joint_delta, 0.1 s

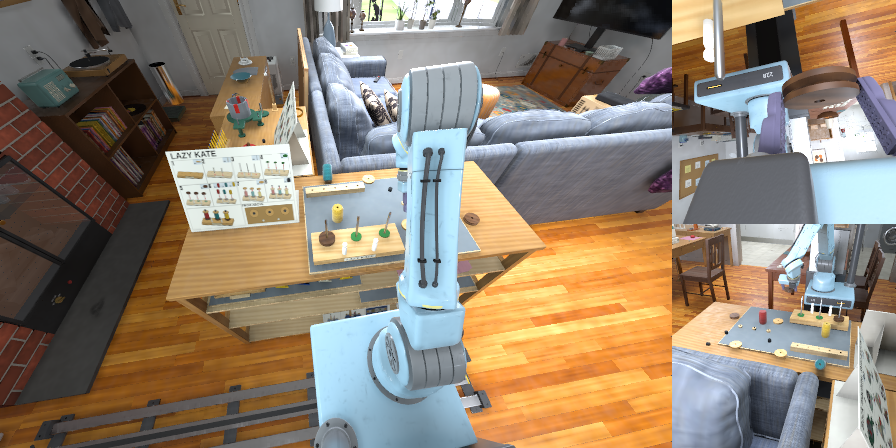R joints 3 33 -17 105 -26 88 -44, 438 -132 197, -53 1 -85, -3 -100 1, 57. Torso joints 534. Base. Head -10 52. Camera 14 171 715, 61 -11 -79, -18 -98 0

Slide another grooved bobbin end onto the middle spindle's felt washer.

R458492518479502548528490
